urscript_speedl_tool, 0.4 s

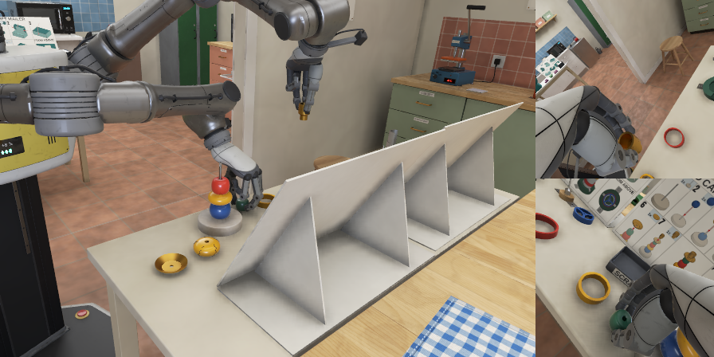R -35 451 880, 0 100 0, 86 0 -51, 25, tips 15 27 134, 26 68 136, 7 68 135, -11 44 67. L 98 224 953, 1 100 0, 27 0 -96, 20, tips 15 -28 134, 26 -64 136, 7 -65 135, -11 -47 60. Base. Camera 473, 2 40 92, 100 -5 0

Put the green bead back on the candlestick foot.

speedl(in_tool([-0.011, 0.001, -0.118, 0.00, 0.00, 0.00]), a=5) # right
rq_move(230) # right
set_thumb([0.000, 0.000, 0.000]) # right
set_index([0.000, 0.000, 0.000]) # right
set_middle([-0.002, -0.002, 0.000]) # right
set_ring([0.000, 0.003, -0.007]) # right
speedl(in_tool([0.000, 0.000, 0.000, 0.00, 0.00, 0.00]), a=5) # left
rq_move(242) # left
set_thumb([0.000, 0.000, 0.000]) # left
set_index([0.000, 0.000, 0.000]) # left
set_middle([0.000, 0.000, 0.000]) # left
set_ring([0.000, 0.000, 0.000]) # left
set_base([0.000, 0.000, 0.000])
